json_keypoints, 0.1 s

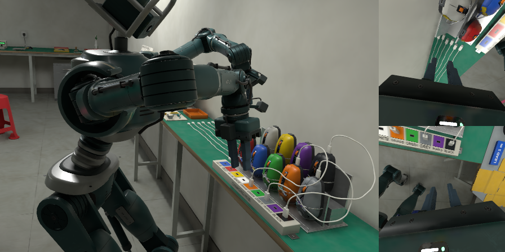R 407 -148 979, 21 -3 -98, 77 -61 18, 28. L 410 277 1048, 21 46 -86, -70 -54 -46, 26. Base. Camera 387 -961 1307, -14 95 -28, 98 17 7
{"right": {"points": [382.3, -145.1, 1096.3, 388.7, -133.6, 974.7, 425.4, -162.9, 983.2]}, "left": {"points": [384.5, 222.4, 1151.8, 393.6, 264.7, 1037.5, 425.8, 289.6, 1058.5]}, "base": [0.0, 0.0, 0.000]}

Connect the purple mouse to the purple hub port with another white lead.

{"right": {"points": [382.3, -144.8, 1096.6, 388.9, -133.3, 974.9, 425.6, -162.6, 983.5]}, "left": {"points": [384.2, 222.5, 1151.8, 393.4, 264.7, 1037.6, 425.5, 289.7, 1058.5]}, "base": [-0.1, 1.0, 0.004]}
